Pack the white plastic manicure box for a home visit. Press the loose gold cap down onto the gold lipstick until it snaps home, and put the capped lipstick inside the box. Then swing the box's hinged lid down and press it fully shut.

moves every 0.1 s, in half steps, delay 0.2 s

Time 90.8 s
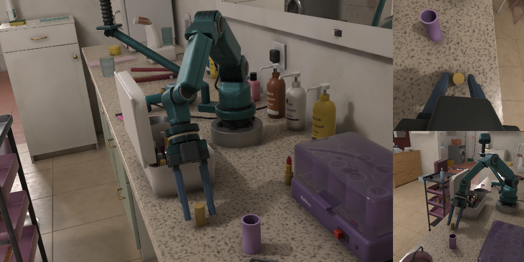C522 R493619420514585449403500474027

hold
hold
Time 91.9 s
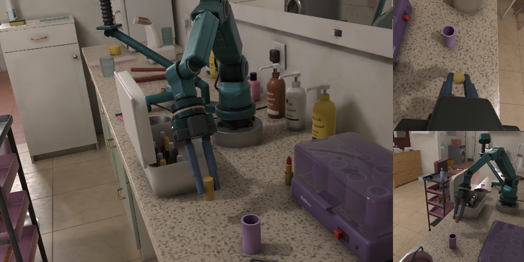C522 R502604426521585451408500460020

R631488585501402498500
R630490587500400500500
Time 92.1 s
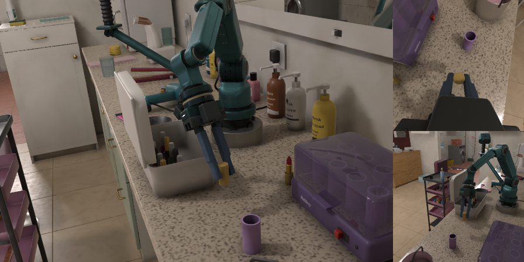C522 R514601433534585459424500436020

R629492588501400498500
R623492586501402498500
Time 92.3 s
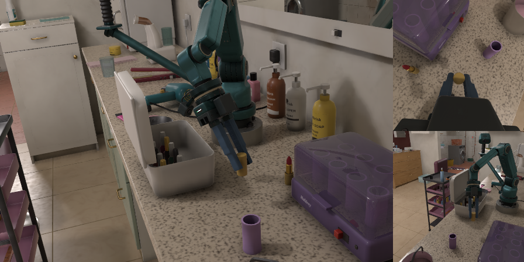C522 R521600438541585467437500422020

R606494576501416498500
R582494560501432498500
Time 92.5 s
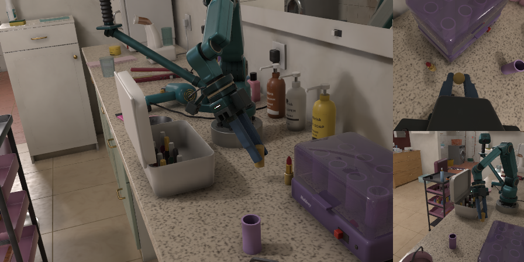C522 R531599444548585479460500408020

R552498540501456498500
R529498522
